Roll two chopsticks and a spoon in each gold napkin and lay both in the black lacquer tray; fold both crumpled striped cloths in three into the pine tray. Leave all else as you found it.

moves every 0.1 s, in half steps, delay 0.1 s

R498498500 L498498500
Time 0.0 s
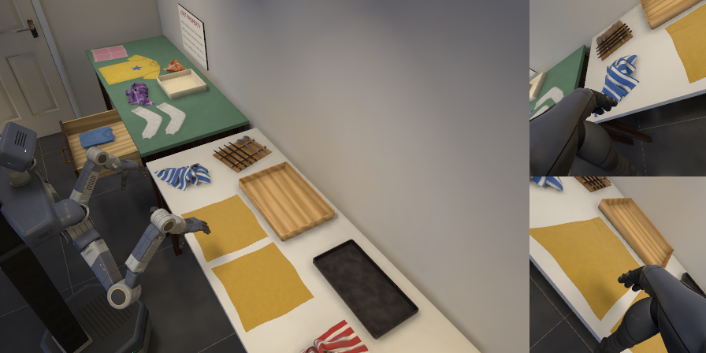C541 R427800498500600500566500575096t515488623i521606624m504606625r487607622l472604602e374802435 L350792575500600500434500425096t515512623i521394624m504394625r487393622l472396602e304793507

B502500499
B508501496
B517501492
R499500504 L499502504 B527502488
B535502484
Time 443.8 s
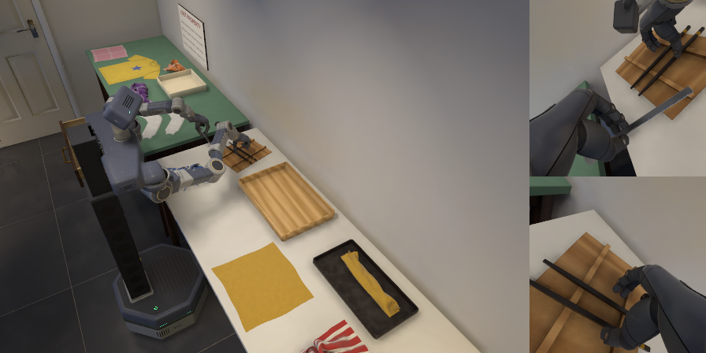C541 R467826680500600500572500569056t515512625i523582626m506583626r490540566l479539560e441783582 L413809696500600500414500449005t516464624i524445626m507444626r490458556l478458551e312770693

R498520498
R500516498
R500510498e498496502
R498506498
R501502496
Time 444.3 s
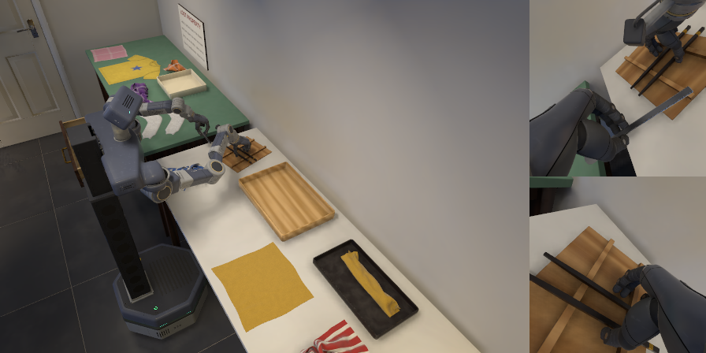C541 R467831680500600500572500569056t515512625i523582626m506583626r490540566l479539560e440784582 L413809696500600500414500449005t516464624i524445626m507444626r490458556l478458551e312770693

hold
hold
hold
Rt500505500i500495500m500495500 Lt503483494m498509495
hold
Ri500495500m500495500
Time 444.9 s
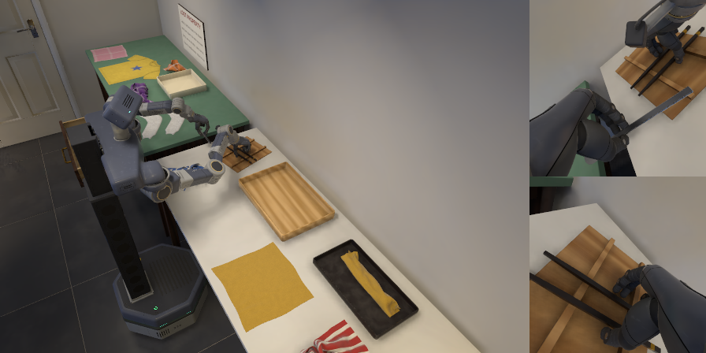C541 R468831680500600500572500569054t515513625i523581626m506582626r490540566l479539560e440784582 L413809696500600500414500449005t516464624i524445626m507444625r490458556l478458551e312770693

Rt500504500i500495500m500495500
Rt500504500i500495500m500495500
Rt500504500i500495500m500494500
Rt500504500i500495500m500494500
Rt500505500i500495500m500494500
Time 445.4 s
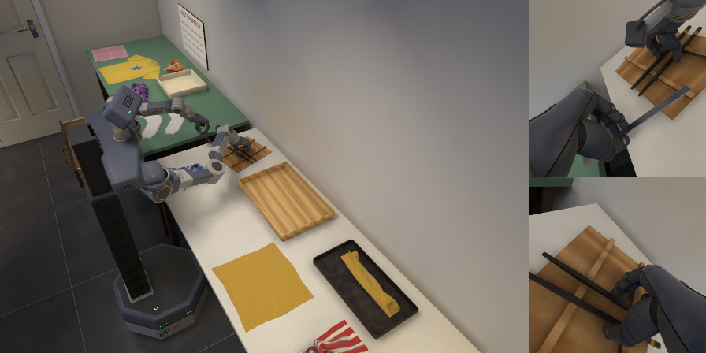C541 R468831680500600500572500569039t515519625i523573626m506573626r490540566l479539560e440784582 L413809696500600500414500449005t516465624i524445626m505445625r490458556l478458551e312770693

Rt500505500i500494500m500494500
Rt500505500i500494500m500494500
Rt500505500i500494500m500494500
Rt500505500i500494500m500494500 Lt502483494m500507496
Rt500506500i500494500m500494500
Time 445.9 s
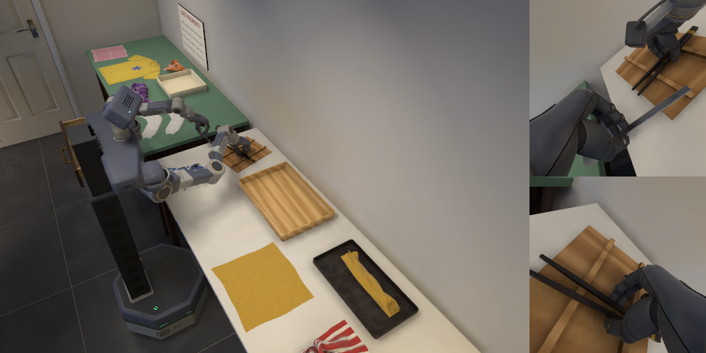C541 R468831680500600500572500569023t515526625i523564626m506564626r490540566l479539560e440784582 L413809696500600500414500449005t516465624i524445626m505445625r490458556l478458551e312770693

Rt500506500i500494500m500494500
Rt500506500i500494500m500494500
Rt500503499i500498499m500498499
Rt501508497i499497498m500497497l500500499
Rt501514495i499495497m500495496r500500497l500500497
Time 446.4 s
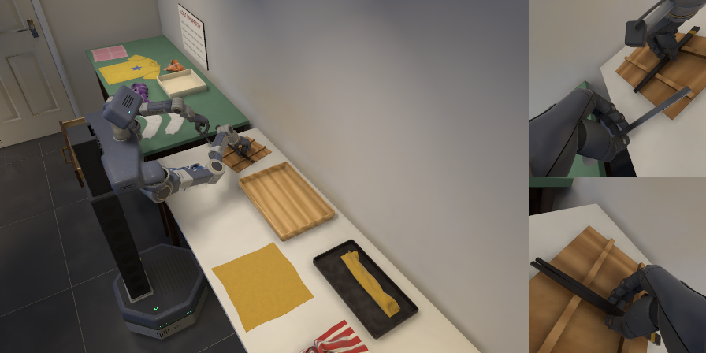C541 R468831680501600500572500569013t515530625i524558626m506558627r490540566l479539560e440784582 L413809696500600500414500449005t516465624i524445626m506445625r490458556l478458551e312770693

Rt501517495i499493498m500493497
Rt501515495m500493497r500500497l500500497
Ri498492498r500500497l500500498
Rt501514496i498492497r500500497l501500498 Lt501483494m500507497
Rr500500497l501501498
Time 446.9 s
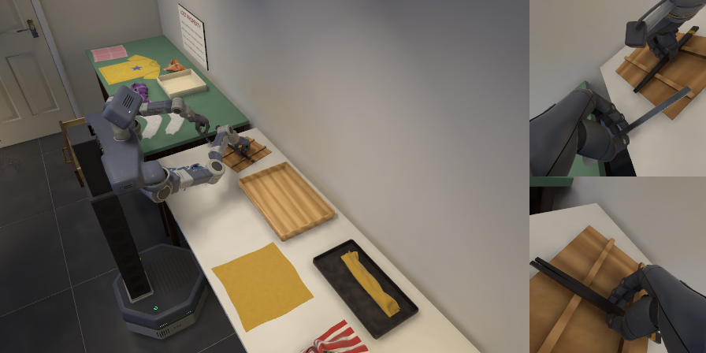C541 R468831680500600500572500569012t515532624i524558626m507558626r490540562l479539556e440784582 L413809696500600500414500449005t516465624i524445626m506445625r490458556l478458551e312770693

Rr500500497l500501498
Rl500500498
Ri499493498r499501498l500500498
Rt502515496l500501498
hold
Rr500501499l500501499
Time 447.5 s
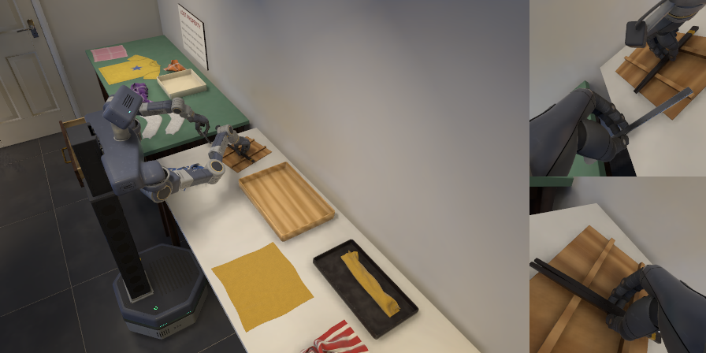C541 R468831680500600500572500569012t515532624i524558626m507558625r490541557l479541552e440784582 L413809696500600500414500449005t515464624i524445626m507444625r490458556l478458551e312770693

Rr500501499
Rt502515495r500502499
hold
Ri498493497
hold
hold
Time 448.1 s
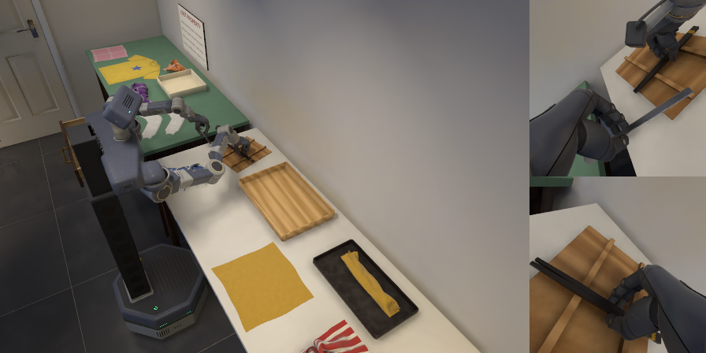C541 R468831680500600500572500569011t515532624i523558626m507558625r490543556l478542551e440784582 L413809696500600500414500449005t515464624i524445626m507444625r490458556l478458551e312770693

hold
Rt502514496i499492497
hold
hold
hold
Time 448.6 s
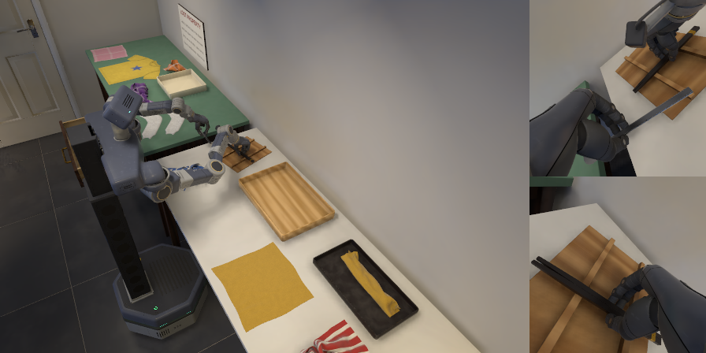C541 R468831680500600500572500569012t516532624i524558625m507558625r490543556l478542551e440784582 L413809696500600500414500449005t515464624i524445626m507444625r490458556l478458551e312770693

Rm499493497
hold
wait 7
Rt501515495
hold
hold
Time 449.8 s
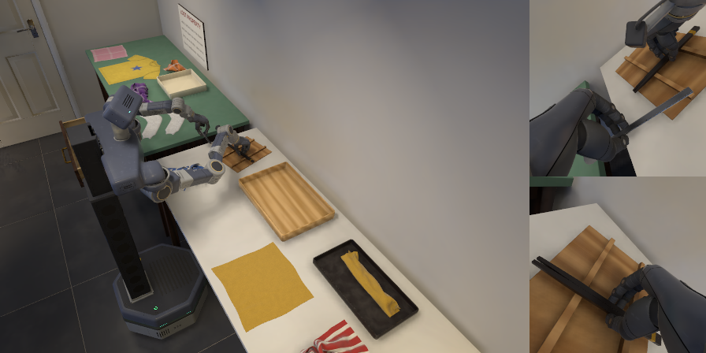C541 R468831680500600500572500569012t516532624i524558625m506558625r490543556l478542551e440784582 L413809696500600500414500449005t515464624i524445626m507444625r490458556l478458551e312770693

hold
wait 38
R498494498
R499490496
R499486496
R499482496t501514496
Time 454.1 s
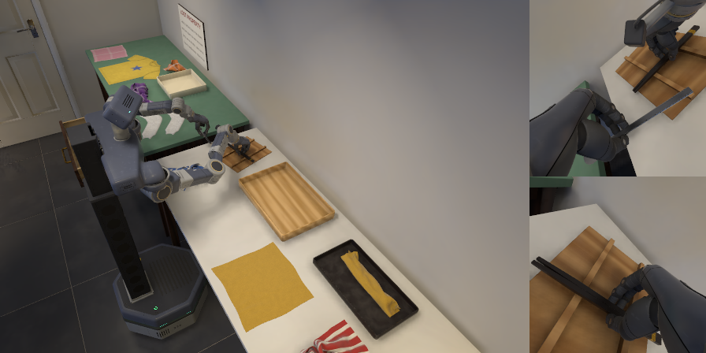C541 R468831680500600500572500569011t515532624i524558625m506558625r490543556l478542551e440784582 L413809696500600500414500449005t515464624i524445626m507444625r490458556l478458551e312770693

R496480497
R499482496i499493498
R499486496
R499490496 Lt503484495i497511496m499508496
hold
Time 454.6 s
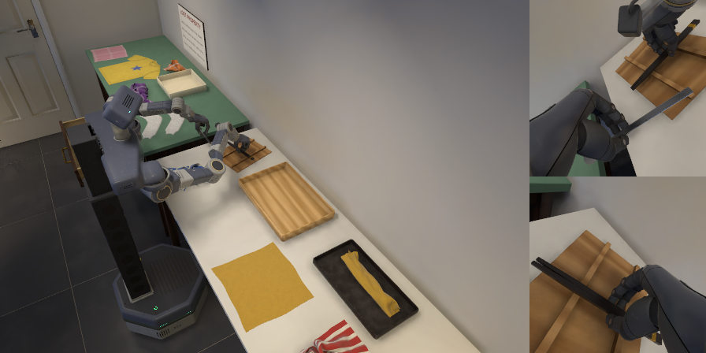C541 R468827679501600500572500569012t515532624i524558626m506558625r490543556l478542551e441783582 L413809696500600500414500449005t515464624i524445626m507444625r490458556l478458551e312770693

hold
hold
hold
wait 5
Lt502483494m500507497
hold
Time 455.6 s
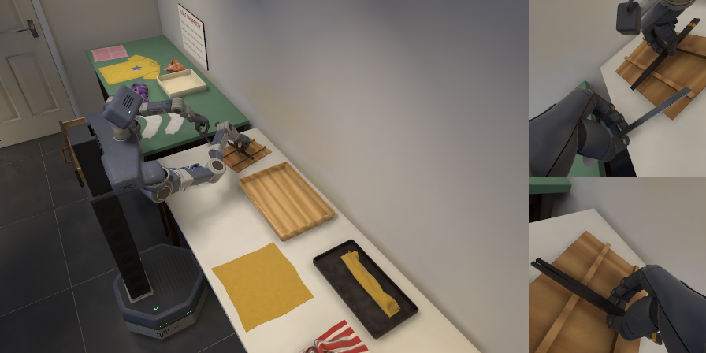C541 R467826679500600500572500569012t515532624i524558626m506558625r490543556l478542551e441783582 L413809696500600500414500449005t516465624i523445626m506445625r490458556l478458551e312770693

hold
hold
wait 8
Ri499492497
hold
hold
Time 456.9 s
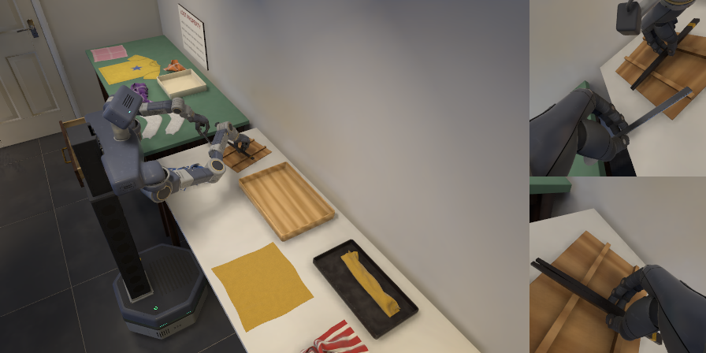C541 R467826679500600500572500569012t515532624i524558626m506558625r490543556l478542551e441783582 L413809696500600500414500449005t516465624i523445626m507445625r490458556l478458551e312770693

Ri498493497
Rt502515495
Lt501483494i499510496
hold
hold
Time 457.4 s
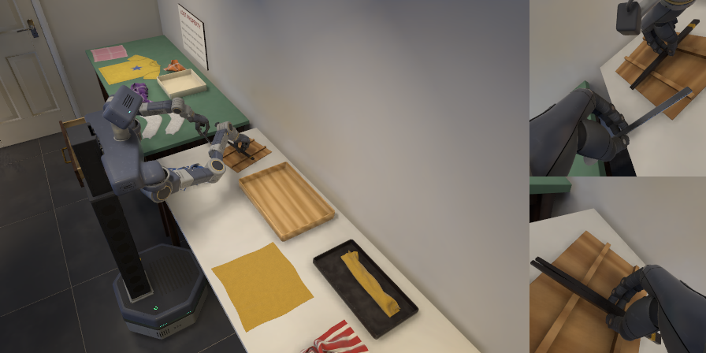C541 R467826679500600500572500569011t515532624i524558625m506558625r490543556l478542551e441783582 L413809696500600500414500449005t516465624i524445626m507444625r490458556l478458551e312770693

Rt502514496
hold
hold
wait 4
Rm500494498
R498496498t501515495m500493497
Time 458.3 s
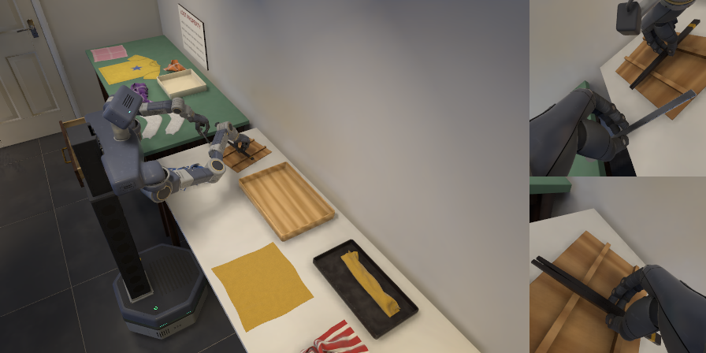C541 R467826679500600500572500569012t516532624i524558625m506558625r490543556l478542551e441783582 L413809696500600500414500449005t515465624i525446626m507444626r490458556l478458551e312770693

R499492496t501516495i498492497 Lt503484495i497508497
R497486491
R498478486t502516495 L501498496
R497472481500502500500 L501498494
R496468477
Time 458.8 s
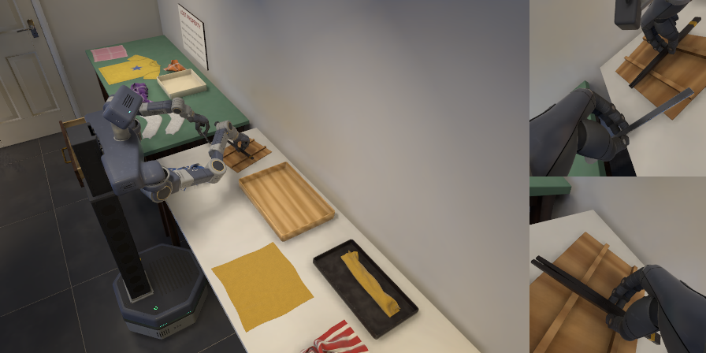C541 R467824678501600500572500569011t515532624i523558625m507558626r490543556l478542551e442782581 L413809696500600500414500449005t516465624i524445626m507444625r490458556l478458551e312770693

R494468475500502500500 L501500494
R496474473500504500500 L501500494
R495482473 L501500494
R493490468500504500500 L501500494
R492496466500504502500 L501500492
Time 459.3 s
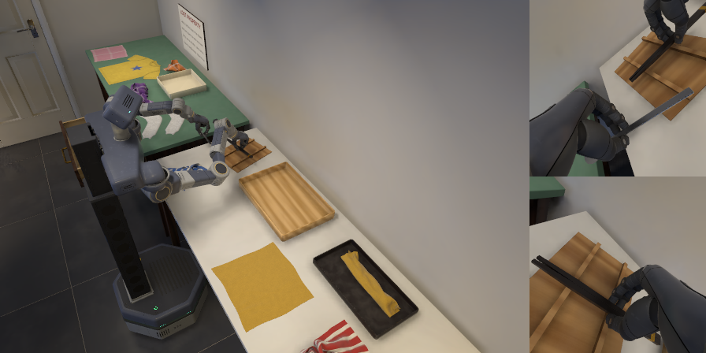C541 R466817672501600500574499568011t515532624i523558625m507558626r490543556l478542551e446783576 L413810695500600500414500449005t516465625i524445626m507444625r490458556l478458551e313770693

R489498460500504502500e517508472 L501500492
R488498453500506500500 L501500492
R485498447500508500500 L503500492
R483500442500508500500 L503500492
R484498438498508500500 L501500494
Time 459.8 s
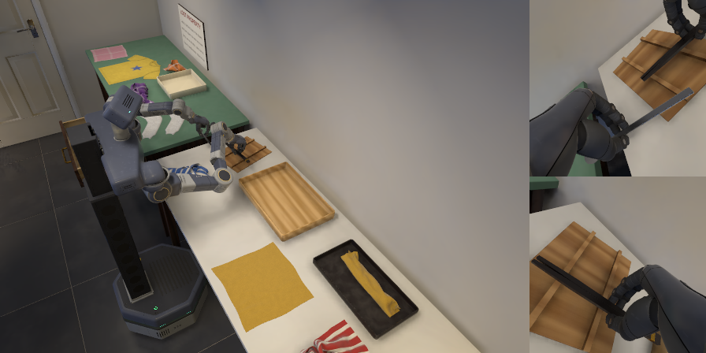C541 R463817661500600500577499563011t515532624i523558625m507558626r490543556l478542551e451786568 L414810693500600500414500449005t516465625i524445626m507444625r490458556l478458551e314771693

R483498436498508502500 L501502494
R481498436500508500500 L501502494
R481500436500508500500 L501500492
R480500438500508502500e508514463 L501500492
R481498442498508500500 L501500494
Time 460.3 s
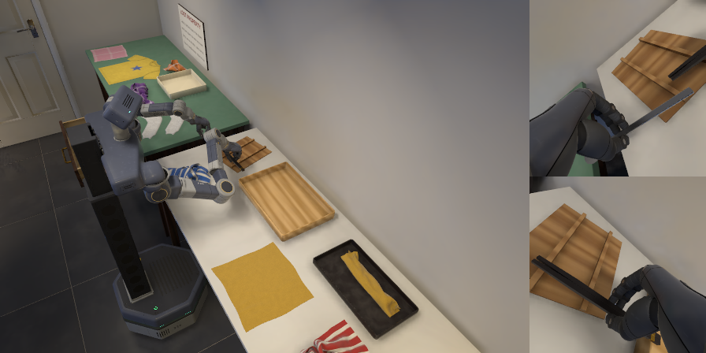C541 R458817644501600501582499557011t515532624i523558625m507558626r490543556l478542551e453793557 L415811692500600500414500449005t516465625i524445626m507444625r490458556l478458551e315771694

R483498446498506500500 L501500494
R484500451500506500500m499492496
R487500455500506502500 L501500494
R488498461498504502500
R492498474500504500500m499493497
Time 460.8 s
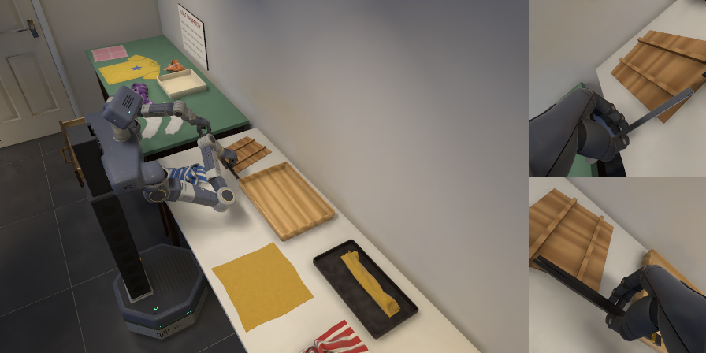C541 R454817631500600500585500552011t515532624i523558625m506558625r490543556l478542551e454797548 L415812692500600500414500449005t516465625i524445626m507444625r490458556l478458551e315771694

R495500483
R496500489
Rt501516495
R500498498
hold
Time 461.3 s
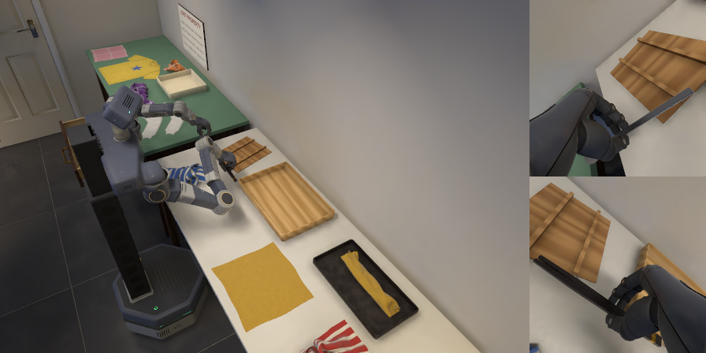C541 R453817627500600501586499550011t515532624i523558625m505558625r490543556l478542551e454798546 L415812691500600500414500449005t516465625i524445626m507444625r490458556l478458551e315771694

Rm500493497
hold
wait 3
Ri499492498
hold
B499498500
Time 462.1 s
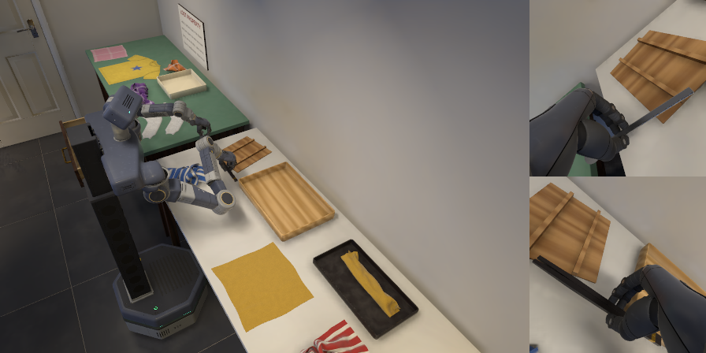C541 R453817627500600500586500550011t515532624i523558625m506558625r490543556l478542551e454798546 L415812691500600500414500449005t516465625i524445626m507444625r490458556l478458551e315771694

Ri499492497 B499497500
R499498496500500500500 B499495500
B498494500
B498493500
B498493500
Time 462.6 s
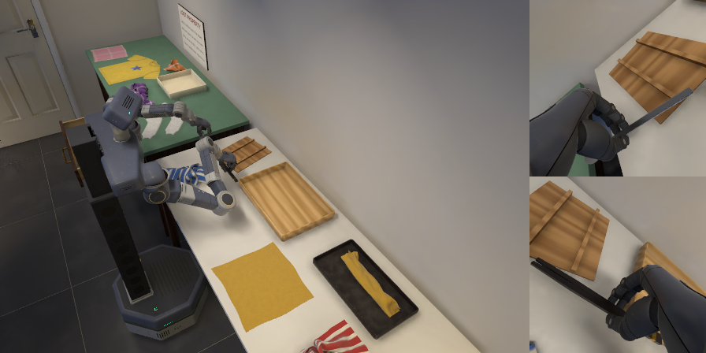C541 R453817625500600500586500550011t515532624i524558625m506558625r490543556l478542551e454798544 L416812689500600500414500449005t516465625i524445626m507444625r490458556l478458551e316771692

B497492500
B497491500
L499498496 B497491500
B497491500
B496490500
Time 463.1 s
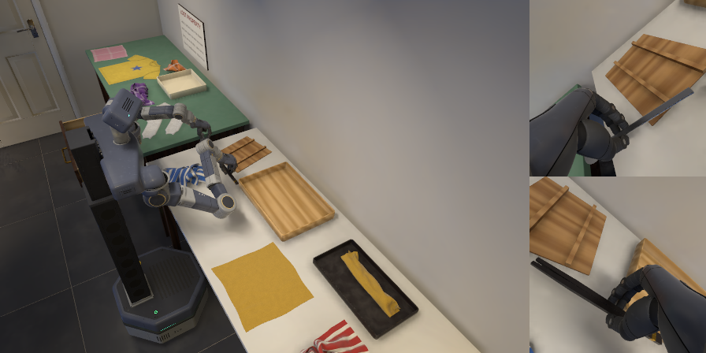C541 R454817620500600500586500550011t515532624i524558625m506558625r490543556l478542551e455798539 L417812685500600500414500449005t516465625i524445626m507444625r490458556l478458551e317771687

B497490500
B497490500
B497491500
B497491500
B497492500
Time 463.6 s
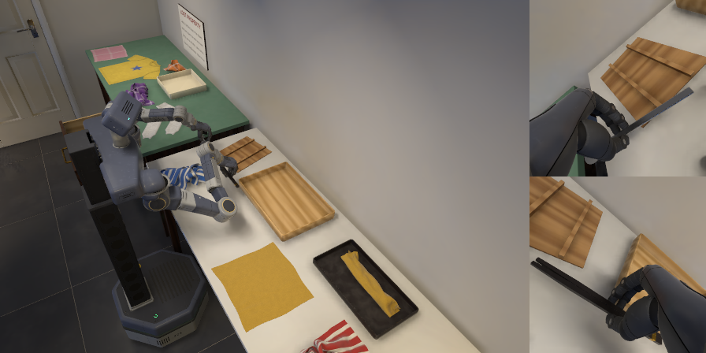C541 R455817615500600500586500550011t515532624i524558625m506558625r490543556l478542551e456798534 L418812679500600500414500449005t516465625i524445626m507444625r490458556l478458551e318771682

B498493500
B498494500
B498495500
B499497500
B499498500
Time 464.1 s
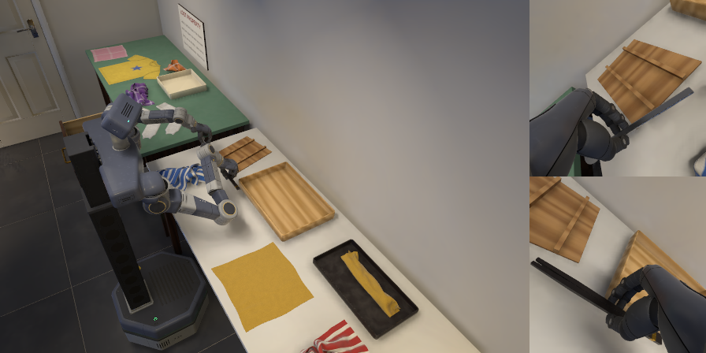C541 R456817611500600500586500550011t515532624i524558625m506558625r490543556l478542551e457798530 L419812675500600500414500449005t516465625i524445626m507444625r490458556l478458551e319771678

hold
hold
B500498500
B499497500
B499496500
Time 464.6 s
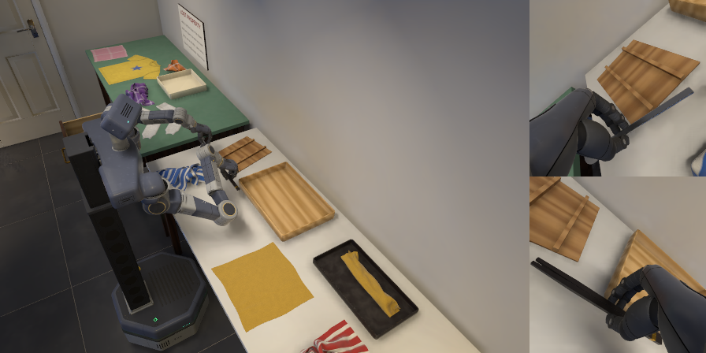C541 R456817610500600500586500550011t515532624i524558625m506558625r490543556l478542551e457798529 L419812675500600500414500449005t516465625i524445626m507444625r490458556l478458551e319771677

B498495500
B498493500
B498492500
B497492500
B497491500
